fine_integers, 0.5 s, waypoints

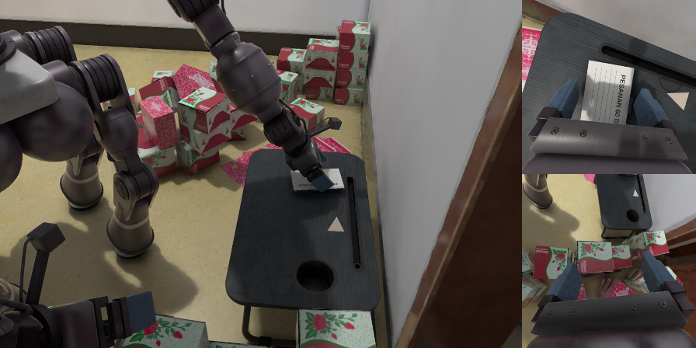R 625 -69 483, -19 72 -66, 72 56 40, 94. L 484 551 248, 40 44 -81, 74 -67 0, 88. Camera 959 -142 950, -54 54 -65, 71 70 -1
62545,-6932,48292,-8974,-23251,-9059,9400,48386,55125,24754,-25313,-11169,-8269,8768

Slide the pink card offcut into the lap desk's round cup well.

62541,-6928,48288,-8973,-23251,-9058,9400,50441,53616,27391,-25543,-9875,-8525,8768
